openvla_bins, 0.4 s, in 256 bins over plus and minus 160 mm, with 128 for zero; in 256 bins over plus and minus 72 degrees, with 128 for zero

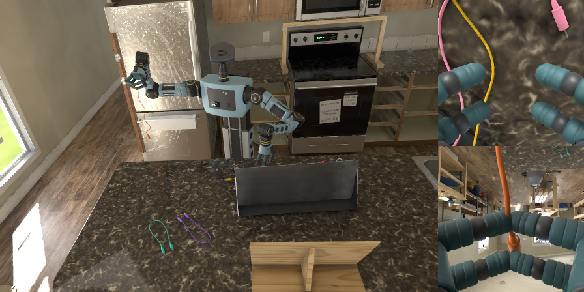R -484 -326 1806, -10 93 -36, 98 3 -20, 0, tips 19 -4 108, 19 5 108, -19 4 105, -19 -6 105. L 267 100 1775, 10 84 53, 55 -49 67, 36, tips 19 26 110, 19 -26 111, -19 -26 110, -19 26 110. Base. Camera 1146, -8 -84 -54

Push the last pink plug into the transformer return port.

128 128 128 128 128 128 1 128 128 128 128 128 128 128 128 128 128 128 128 116 132 173 125 98 110 82 128 128 128 128 128 128 128 128 128 128 128 128 128 128 128
